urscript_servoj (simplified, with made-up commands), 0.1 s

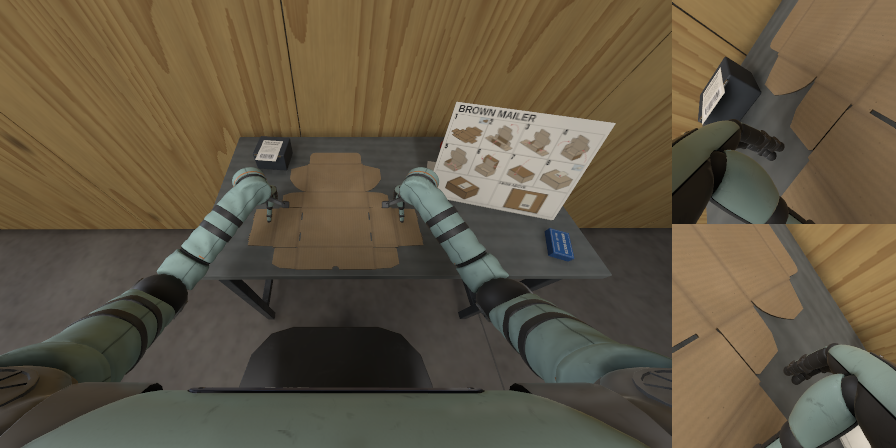R joints 32 21 -22 86 38 -93 54, 548 -205 846, -9 -12 -99, 100 0 -9, 81, tips 13 -10 103, 18 89 104, 3 90 105. L joints 33 24 -25 86 40 -92 56, 548 209 845, -9 12 -99, -100 0 9, 81, tips 13 10 103, 18 -89 104, 3 -90 105. Torso joints 308. Base. Head 0 53. Camera 99 0 1425, 55 0 -83, 0 -100 0
right: servoj([0.5610, 0.3670, -0.3759, 1.4939, 0.6647, -1.6191, 0.9338])
right: rq_move(0)
right: set_thumb([0.013, -0.010, 0.103])
right: set_index([0.018, 0.089, 0.104])
right: set_middle([0.003, 0.090, 0.105])
left: servoj([0.5790, 0.4225, -0.4368, 1.4941, 0.7039, -1.6019, 0.9826])
left: rq_move(0)
left: set_thumb([0.013, 0.010, 0.103])
left: set_index([0.018, -0.089, 0.104])
left: set_middle([0.003, -0.090, 0.105])
set_torso([0.308])
set_base([0.000, 0.000, 0.0000])
set_head([0.0008, 0.9201])

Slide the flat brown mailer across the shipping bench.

right: servoj([0.5450, 0.3621, -0.4035, 1.4469, 0.6177, -1.5347, 0.9200])
left: servoj([0.5600, 0.4152, -0.4629, 1.4518, 0.6550, -1.5214, 0.9677])
